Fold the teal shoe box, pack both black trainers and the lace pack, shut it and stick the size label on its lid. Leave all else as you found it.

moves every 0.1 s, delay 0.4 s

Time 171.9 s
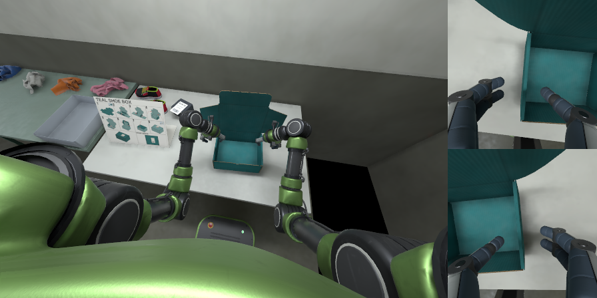C560 R558674357502597524599501489059t500461645i512537647m488537646e562655264 L486674365503597524599500488059t500539646i512463646m488462646e453656277

R500468499e500473503 L500468499e501473503
R500470499e500473502 L500470499e501473503
R500472499e500474501 L500473499e500474502
R499474499e500474501 L500474499e500474501
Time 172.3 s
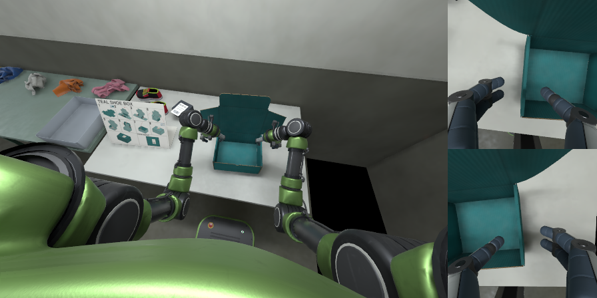C560 R558674357502597524599501489059t500461645i512537647m488537646e562656264 L486674365503597524599500488059t500539646i512463646m488462646e453657277

R499474499e500474501 L500474499e500474501
R499474499e500474500 L500474499e500474501
R500474499e500474501 L499474499e500474501
R500475499e500474500 L499475499e500474501
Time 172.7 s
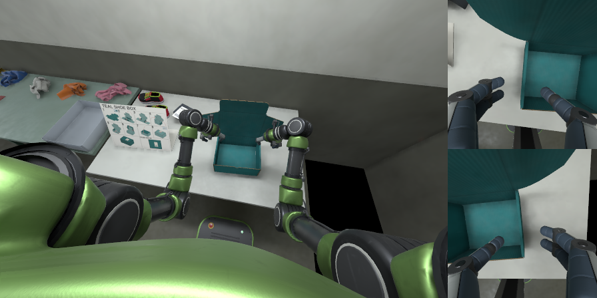C560 R558673357502597524599501489059t500461645i512537647m488537646e562655264 L486672365503597524599500489059t500539646i512463646m488462646e453657277

R500474499e500474501 L500474499e500474501
R500474499e500474501 L500474499e500474501
R500475499e500474500 L500475499e500474500
R500480499e500474498 L500480499e500474498
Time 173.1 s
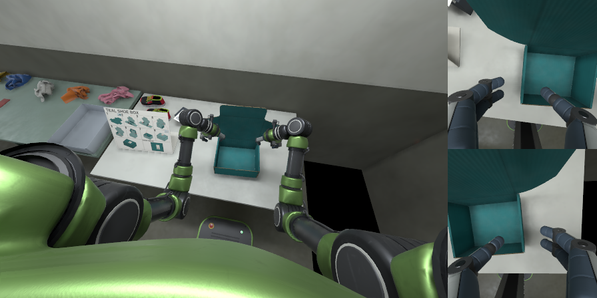C560 R558673357502597524599501489059t500461645i512537647m488537646e562655264 L486672365503597524599500489059t500539646i512463646m488462646e453657277

R500487499e500482498 L500488499e500482498
hold
hold
R500499499
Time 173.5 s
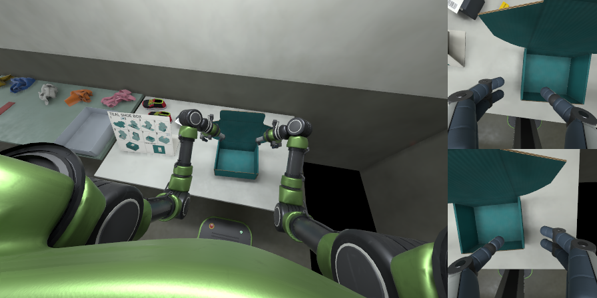C560 R558673357502597524599501489059t500461645i512537647m488537646e562655264 L486673365503597524599500488059t500539646i512463646m488462646e453657277

L500498499
hold
Lt500501500i500499500
R504499495501500499500 L494499499500497500500t500509500i500491500m500491500
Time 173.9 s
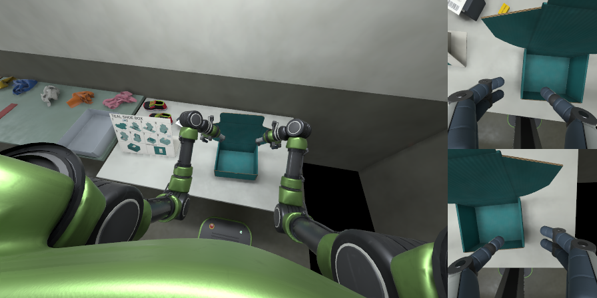C560 R558675357502597524599501489059t500461645i512537647m488537646e562654264 L486674365503597524599500488059t500539646i512463646m488462646e453656277

R512499489503500499500 L485499499499493500500t500518500i500482500m500482500
R526499479506500499500 L469498501498485499500
R540500469510500499500 L453498501496477499500m500489500
R551500460513500498500 L439497502495471499500
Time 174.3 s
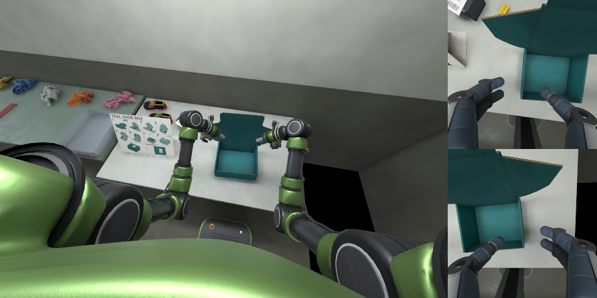C560 R558674357502597524599501489059t500461645i512537647m488537646e562655264 L486674365503597524599500489060t500539646i512462646m488462646e453656277

R558500455514500498500 L431497503495467499500
R560500454514500498500 L427498503495465498500
R559500455514500498500 L426498504495464498500
R550500462512500498500 L427498504494465499500
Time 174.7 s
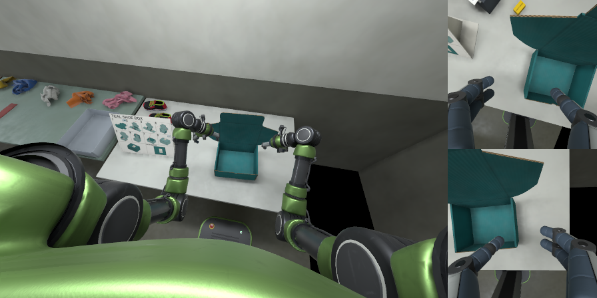C560 R567674350503595532599501489059t500461645i512537647m488537646e562656256 L475674366500598521600499508094t500556646i512446647m488445647e451657275

R538500471509500498500 L430498504495466499500
R523500482505500498500 L440498503495471499500
R512500491 L454498502497478500500
L472498501498486500500
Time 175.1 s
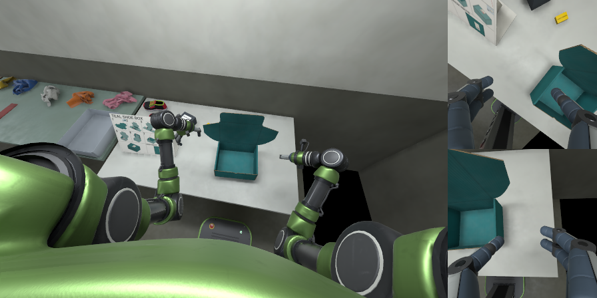C560 R588674336504588548599501489059t500461645i512537647m488537646e560659242 L450673367495599514588498547095t500557646i512445646m488445647e447657275

L486499500
hold
hold
hold
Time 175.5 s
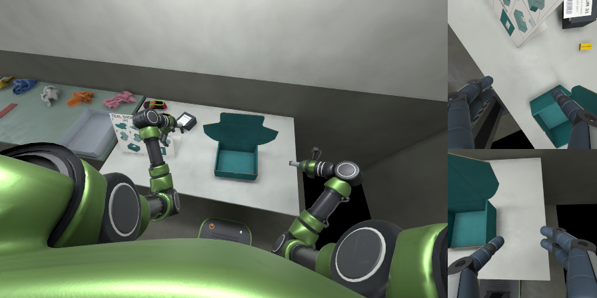C560 R596674330506584553599500490059t500461645i512537647m488537646e558659237 L430673368494600506568500573095t500557646i512445646m488445647e443656277

hold
hold
B500502498
B501508493
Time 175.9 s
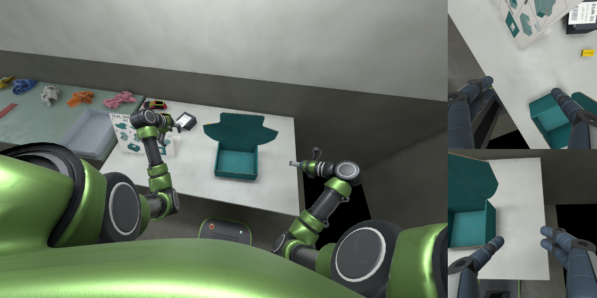C560 R596674330506585553599500489059t500461645i512537647m488537646e558659237 L428673368493600505565500576095t500557646i512445646m488445647e442656278

B502517485
B503526477
L496501500 B504534469
B505542463
B506548457
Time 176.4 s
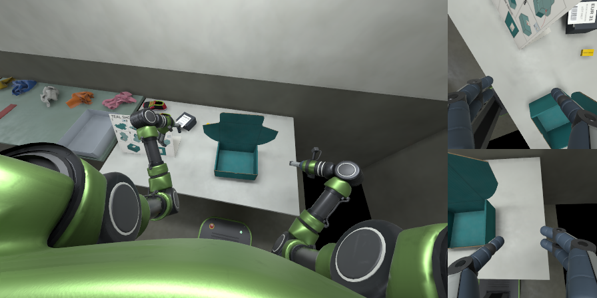C560 R596675330506585553599500489059t500461645i512537647m488537646e558659238 L428673369493600506565500576095t500557646i512445646m488445647e441656278

B507554451
B508559446
B509563443
B510565440
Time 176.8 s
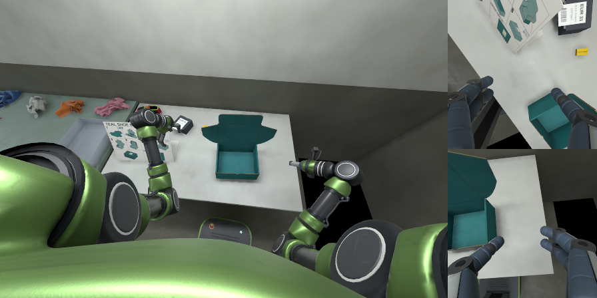C560 R596675330506585553599500489059t500461645i512537647m488537646e557659238 L427673369493600506565500576095t500557646i512445646m488445647e441656278

R498499500 B511567438
B510569437
B510569438
B510567439
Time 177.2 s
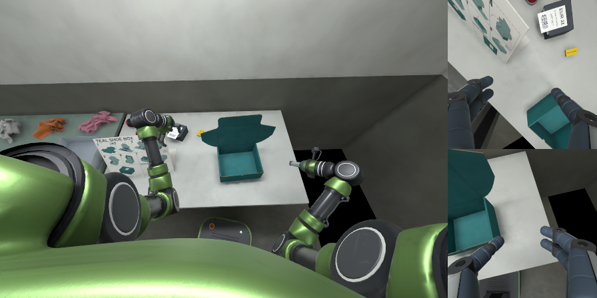C560 R596675331506585553599500489059t500461645i512537647m488537646e558659238 L428673369493600506566500576095t500557646i512445646m488445647e442656279

B510564441
B509561444
B508557449
B507551454
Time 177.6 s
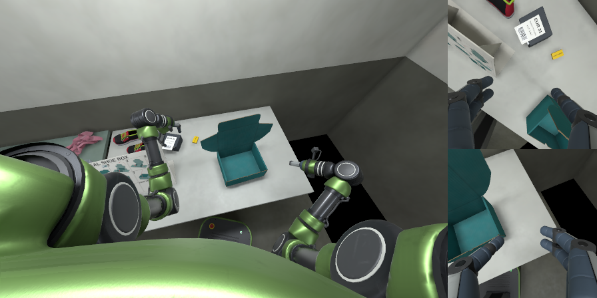C560 R596674330506585553599500489059t500461645i512537647m488537646e559659238 L428673369493600505566500576095t500557646i512445646m488445647e442656278

B505544459
B504537466
B503530473
B503521481
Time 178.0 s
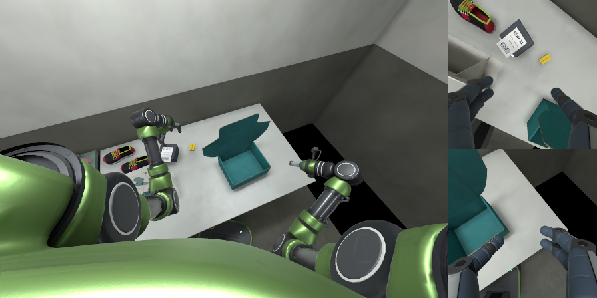C560 R596674330506585553599499489059t500461645i512537647m488537646e559659238 L428673369493600505566500576095t500557646i512445646m488445647e443656278

B502513488
hold
hold
hold
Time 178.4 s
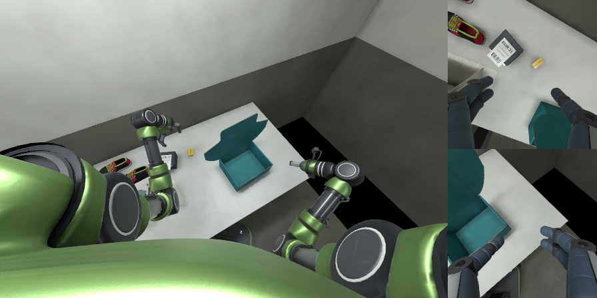C560 R597674330506585553599499489059t500461645i512537647m488537646e560659237 L429673368493600505566500576095t500557646i512445646m488445647e443656278

hold
hold
hold
hold
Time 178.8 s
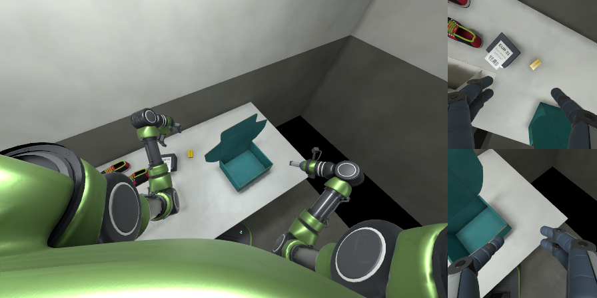C560 R597674330506585553599499489059t500461645i512537647m488537646e559659237 L429673368493600505566500576095t500557646i512445646m488445647e443656277

hold
hold
hold
L494503495500497500500
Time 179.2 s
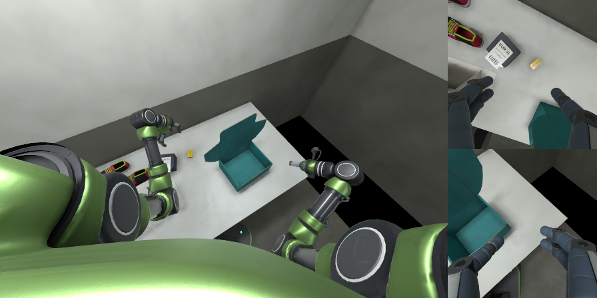C560 R596674330506585553599500489059t500461645i512537647m488537646e558659238 L428673368493600506565500576095t500557646i512445646m488445647e442656278

L484509492499493501500
L470517485499487501500
L458524480498482502500
L449530475497478502500
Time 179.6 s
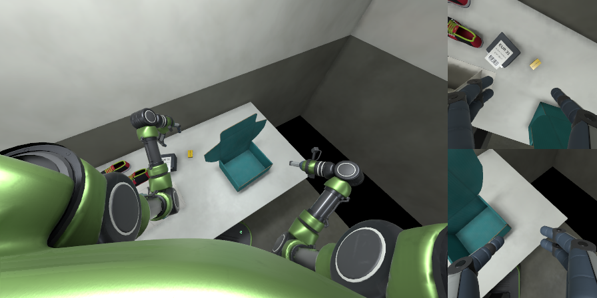C560 R596674330506585553599500489059t500461645i512537647m488537646e558659237 L428673368493600506566500576095t500557646i512445646m488445647e442656278

L444532474497476503500
L443533473497475503500
L442533473497475503500
L442534472496475502500
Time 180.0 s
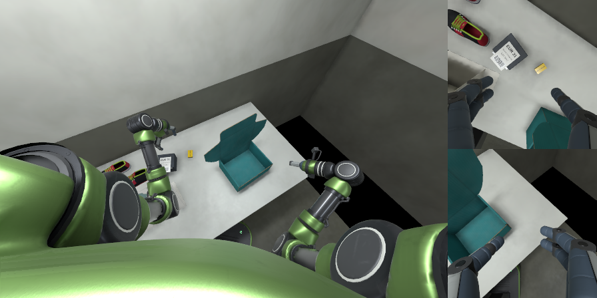C560 R596674330506585553599500489059t500461645i512537647m488537646e558659237 L420678364492600503555502583095t500557646i512445646m488445647e442657274

L442534472496475502500
L442533472496475501500
L441532473497475502500
L441532473496475501500
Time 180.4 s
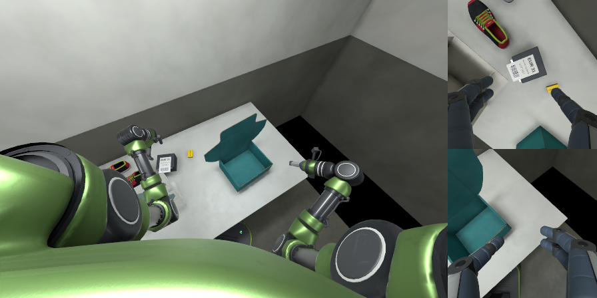C560 R596674330506585553599500489059t500461645i512537647m488537646e558659238 L400689356490599496529506595095t500557646i512445646m488445647e442658269

L442533473496475501500
L444531474496476501500
L447530475497478501500
L457523480498482501500
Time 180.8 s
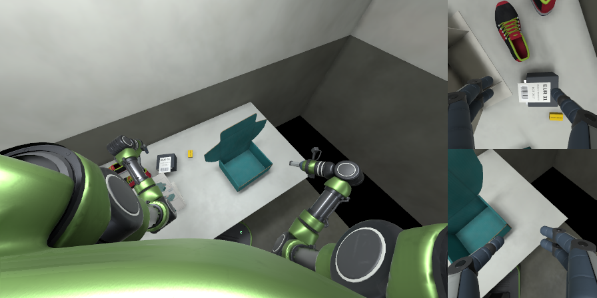C560 R596674330506585553599500489059t500461645i512537647m488537646e559659238 L380701346491599489499511599095t500557646i512445646m488445647e439657268

L469516485498487500500
L484508491
L493503496499497501500
L499500498500499501500
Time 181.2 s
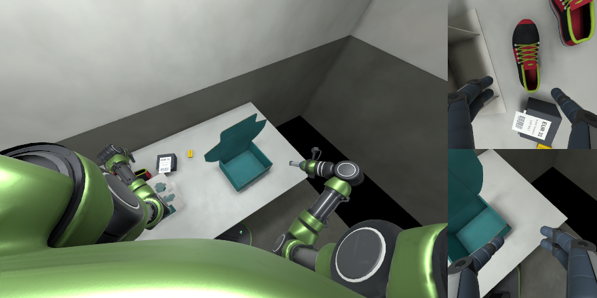C560 R596674330506585553599500489059t500461645i512537647m488537646e559659238 L361712337495598482471516594095t500557646i512445646m488445647e432656272

hold
hold
hold
L501505499t500496500i500505500m500504500
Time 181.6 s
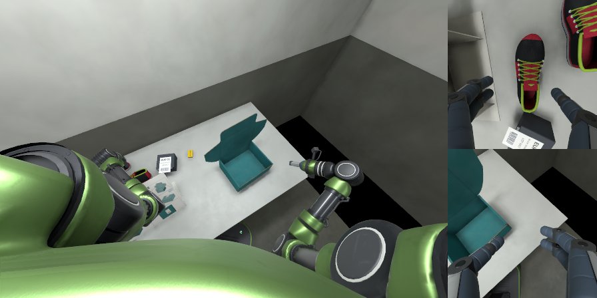C560 R596674330506585553599499489059t500461645i512537647m488537646e559659238 L353717333498598480460518590095t500557646i512445646m488445647e428655274

L501512500m500505500
L501524501500499500500t500496500i500505500m500505500
L501531501t500496500i500505500m500505500
L501536501500498500500t500496500i500505500m500505500
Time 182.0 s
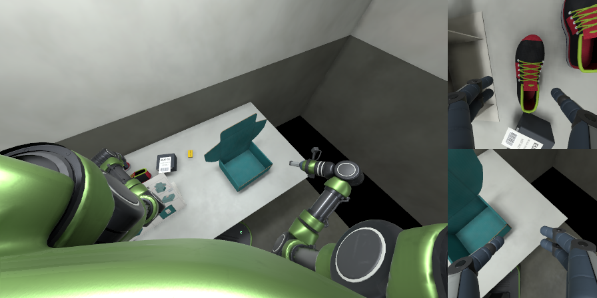C560 R596674330506585553599499489059t500461645i512537647m488537646e559659238 L353717333497598480460517590095t500557646i512445646m488445647e428655273

L501535500t500495500i500505500m500505500
L501532500t500495500i500505500m500505500
L501528499t500495500i500505500m500505500
L501521499t500495500i500505500m500505500
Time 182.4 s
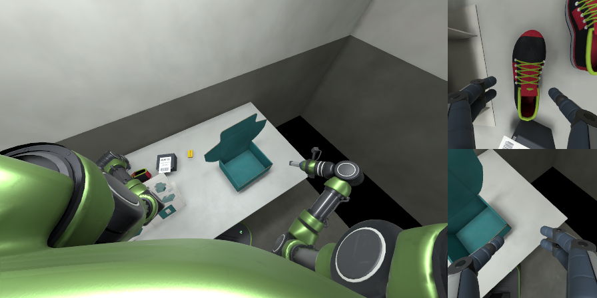C560 R596674330506585553599499489059t500461645i512537647m488537646e559659238 L353725334498598479459518589084t500552646i512451646m488450647e427654274

L500514499t500495500i500505500m500505500
Lt500495500i500505500m500505500
Lt500495500i500505500m500505500
L501500499t500495500i500505500m500505500
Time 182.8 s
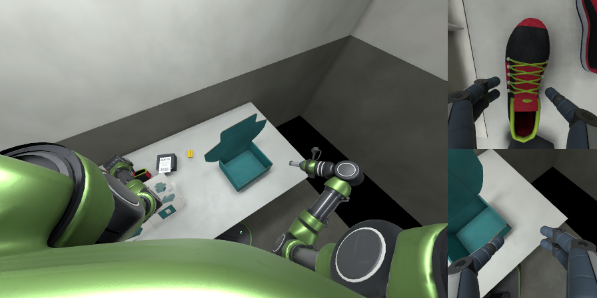C560 R596674330506585553599499489059t500461645i512537647m488537646e559659238 L353737334498598479458518589073t500546646i512457646m488456647e425653276

Lt500495500i500505500m500505500
Lt500495500i500500501m500505500
Lt500499500i500501500m500501500
Lt500489498i500509499m500508499
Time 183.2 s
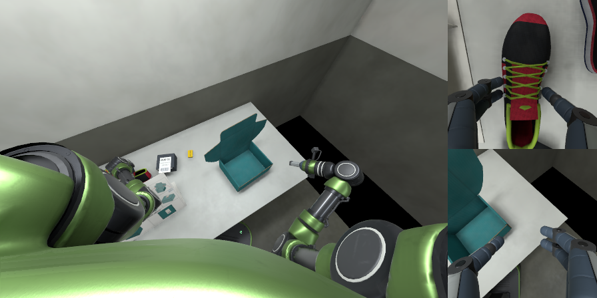C560 R596674330506585553599499489059t500461645i512537647m488537646e559659238 L353739334498598480458518589061t500540646i512462646m488462647e424653277

Lt500478495i500518497m500516497
Lt500470491i500523495m500522495
Lm500522495
Lt500472491i500524494m500524494
Li500525494
Lt500474492m500524494
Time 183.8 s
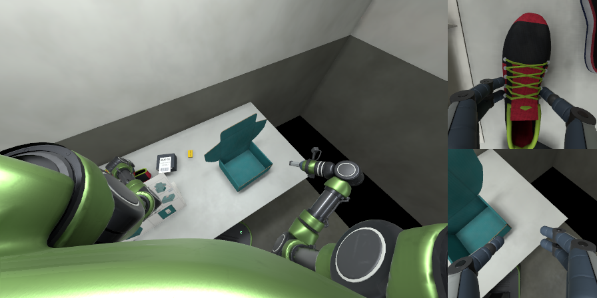C560 R596674330506585553599499489059t500461645i512537647m488537646e559659238 L353739334498598479458518589054t500536645i512465647m488465646e424653277

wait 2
L500492499
L501484500
L503470502
L507459507
L516449516
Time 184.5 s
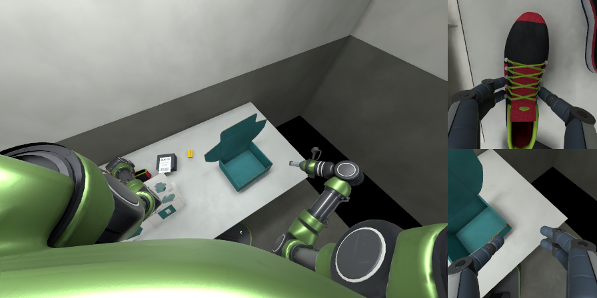C560 R596674330506585553599499489059t500461645i512537647m488537646e559659238 L353739334498598479458518589048t500533644i512467647m488468646e424653277

L527447525500502500500
L538448533500506500500
L546452537499512500500
L554458537499519499500
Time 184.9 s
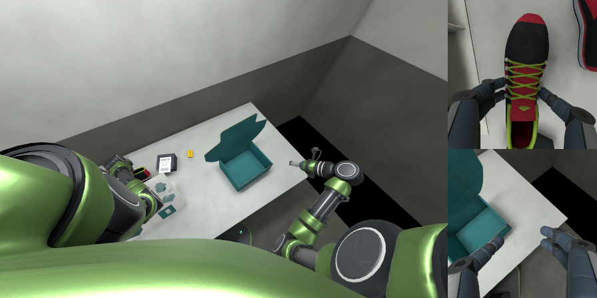C560 R596674330506585553599499489059t500461645i512537647m488537646e559659237 L354732335498598480458518589048t500533644i512467647m488468646e426654275

L560464534499525499500
L567473527499530499500
L572482519498531500500
L576492509498532500500
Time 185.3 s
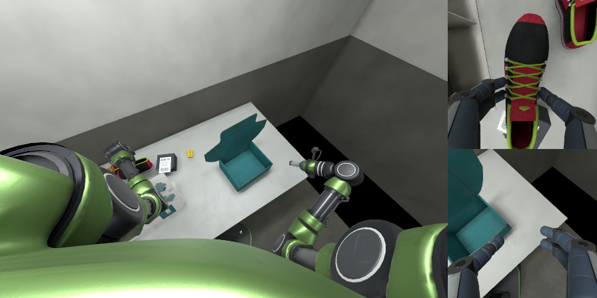C560 R596674330506585553599499489059t500461645i512537647m488537646e559659238 L365714345496598480464517592048t500533644i512467647m488468646e431655276

L578500501498532499500
L578506490498532499500
L577508482498532499500
L574508472499532500500
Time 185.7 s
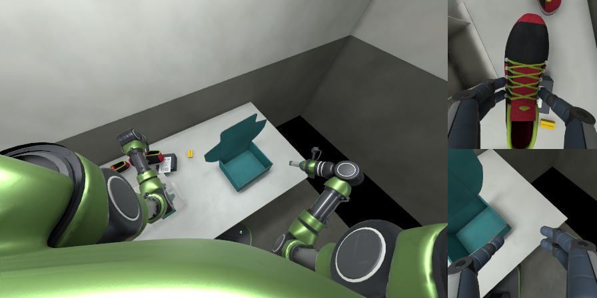C560 R596674330506585553599499489059t500461645i512537647m488537646e559659237 L387704356490598480495519598048t500533644i512467647m488468646e437656275

L571507464499532500500
L567504455499532500500
L563501449498532500500
L559498444498532500500
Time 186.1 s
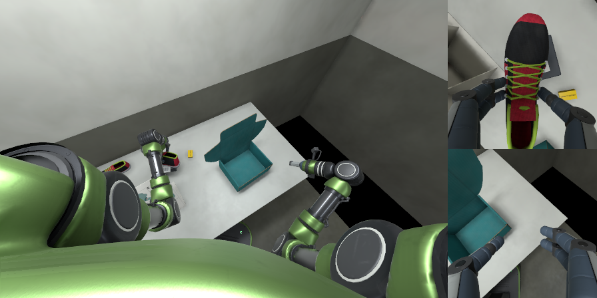C560 R596674330506585553599499489059t500461645i512537647m488537646e558659237 L413705355482597483531522592048t500533644i512467647m488468646e445658267

L556495442499532501500
L555493441499531501500
L555491442499531501500
L558490446499531500500
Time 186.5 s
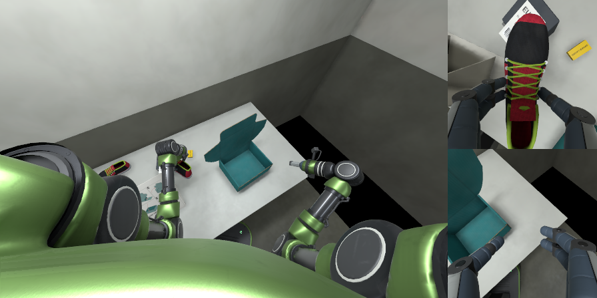C560 R596674330506585553599500489059t500461645i512537647m488537646e558659238 L436706341476597489563524574048t500533644i512467647m488468646e450658249

L561489453499532500500
L566490467499532501500t500475493i500523493
L569492483499532501500
L570496505499532501500
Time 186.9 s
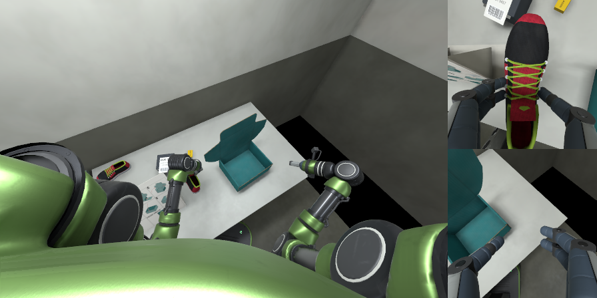C560 R596674330506585553599500489059t500461645i512537647m488537646e558659238 L456704322472596498585526545048t500533644i512467647m488468646e445655230

L569499523499532501500
L565501539499532501500
L561502548500532501500
L555503555500531500500
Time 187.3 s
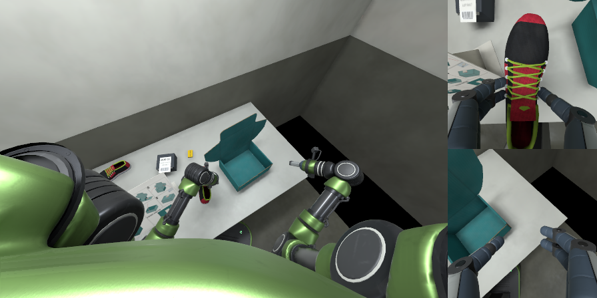C560 R596674331506585553599500489059t500461645i512537647m488537646e559659238 L478701311471595509595528510048t500533644i512467646m488468646e433654231

L550504559501531500500
L544504563501531500500
L540504565501532501500
L536503566501530501500
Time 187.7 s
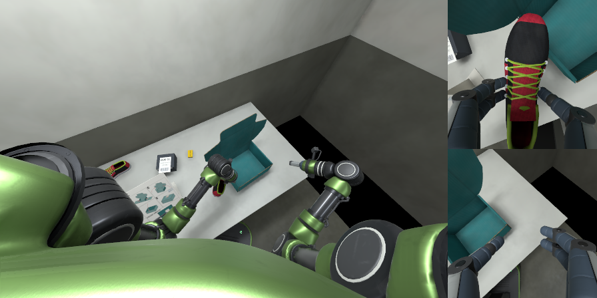C560 R596675330506585553599500489059t500461645i512537647m488537646e558659238 L500701321474595518592530474048t500533644i512467646m488468646e444658250

L532502562501528500500
L524501550501522500500
L516501536501516500500
L508500519
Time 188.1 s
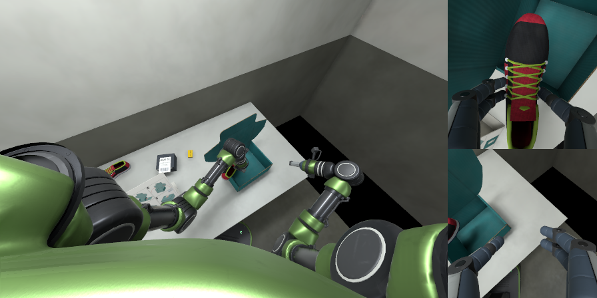C560 R596674330506585553599500489059t500461645i512537647m488537646e558659238 L517703343482594527575531442048t500533644i512467646m488468646e460657271

hold
L499498500501501499500
hold
L499499499
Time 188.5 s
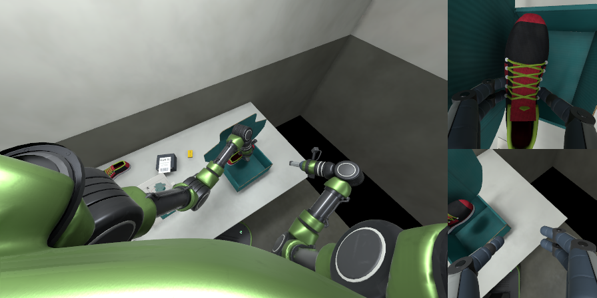C560 R596675330506585553599500489059t500461645i512537647m488537646e558659237 L526704361489594532556532423048t500533644i512467646m488468646e471650287

hold
L499505500
L499512499
L499523499
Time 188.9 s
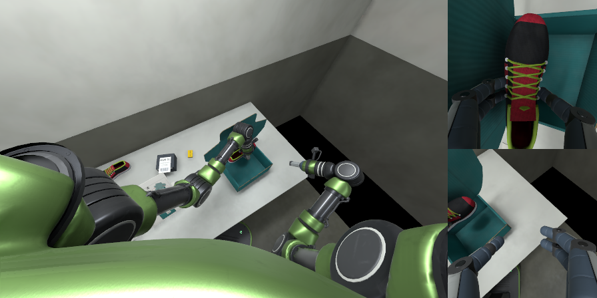C560 R596674330506585553599500489059t500461645i512537647m488537646e558659237 L527704364491594533553532422048t500533644i512467646m488468646e472649289

L499533498
L499541499
L499544499
L499544499
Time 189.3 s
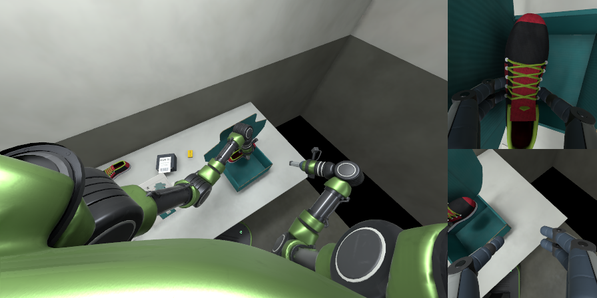C560 R596675330506585553599500489059t500461645i512537647m488537646e558659237 L527706364491594533553532422048t500533644i512467646m488468646e472649289

L499541499
L499535499
L499528499
L499521499
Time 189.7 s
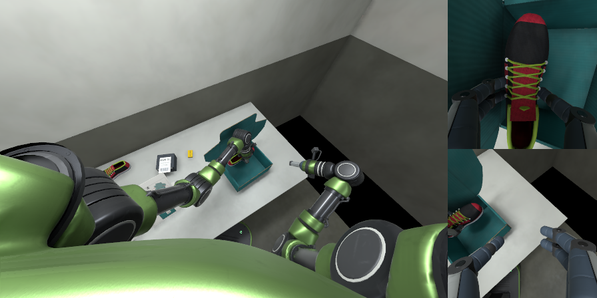C560 R596674330506585553599500489059t500461645i512537647m488537646e558659237 L527719364490594533553532422048t500533644i512467646m488468646e473649290

L499516499
L498512498
L499507499
L499503499
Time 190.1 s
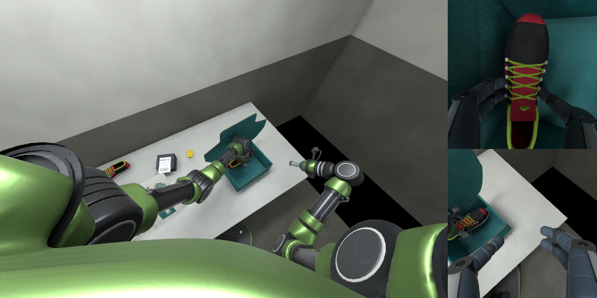C560 R596675330506585553599500489059t500461645i512537647m488537646e558659237 L527732364490594533553533422048t500533644i512467646m488468646e475647293

hold
Lt500476494
hold
hold
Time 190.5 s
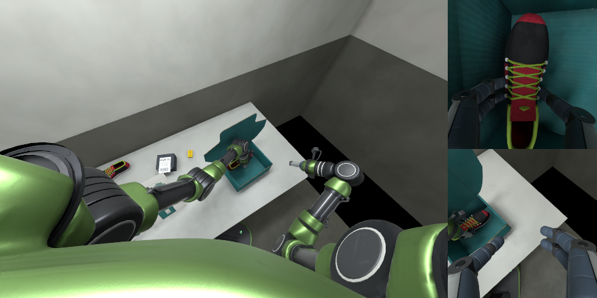C560 R596674330506585553599500489059t500461645i512537647m488537646e558659237 L527737364491594533553532422048t500533644i512467646m488468646e476646294

hold
hold
L498498499
hold
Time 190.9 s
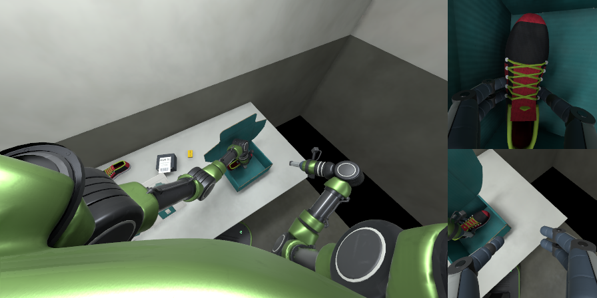C560 R596675330506585553599500489059t500461645i512537647m488537646e558659237 L527738364491594533553532422048t500533644i512468646m488468646e476646295

hold
hold
L499499499t500481496i500517495m500516496
Lt500493499i500506499m500506499
Lt500501500i500499500m500499500
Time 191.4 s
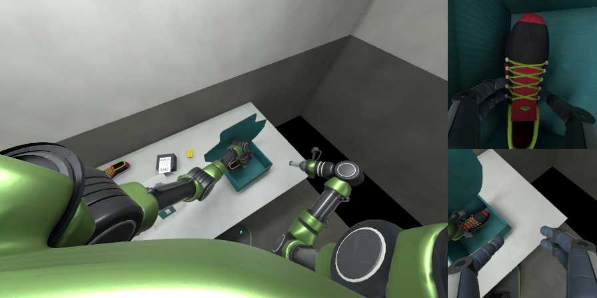C560 R596674330506585553599500489059t500461645i512537647m488537646e558659237 L527738364491594533553532422048t500534645i512468646m488468646e476646294

Lt500502500i500498500m500498500
Lt500502500i500497500m500497500
Lt500503500i500496500m500496500
Lt500507500i500492500m500492500
Lt500506500
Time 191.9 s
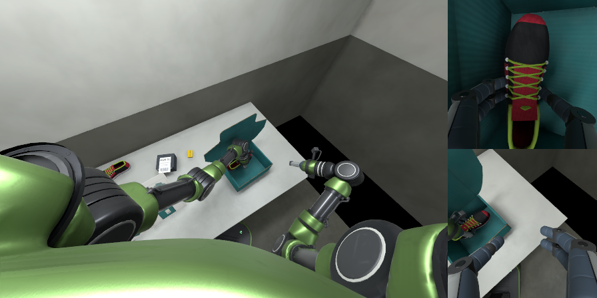C560 R596674330506585553599500489059t500461645i512537647m488537646e558659237 L527738364491594533553532422051t500535645i512467646m488467646e476646294

hold
hold
hold
L499495499
